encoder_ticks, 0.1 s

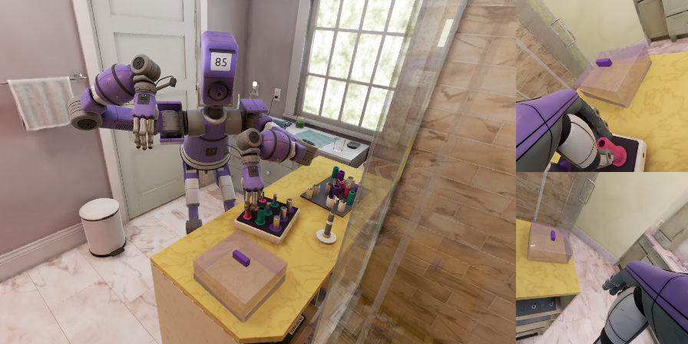R joints 158 67 -65 125 95 -110 63, 419 -251 289, 0 0 -100, 99 -14 0, 96, tips 15 -12 123, 21 106 124, 4 106 125, -13 107 122. L joints 118 30 -68 114 51 -99 71, 560 44 90, 0 0 -100, -100 3 0, 13, tips 15 -32 125, 24 -59 126, 6 -61 126, -10 -43 56. Torso joints 219. Base. Camera 1283 -199 621, -83 31 -47, 30 95 8
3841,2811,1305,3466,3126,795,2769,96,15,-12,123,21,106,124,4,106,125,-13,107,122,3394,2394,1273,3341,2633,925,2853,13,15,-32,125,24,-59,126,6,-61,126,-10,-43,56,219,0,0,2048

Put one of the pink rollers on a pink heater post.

3841,2811,1305,3466,3126,795,2768,96,15,-12,123,21,106,124,4,106,125,-13,107,122,3394,2394,1273,3340,2633,925,2852,15,15,-31,124,24,-61,126,6,-63,126,-10,-42,56,219,0,0,2048
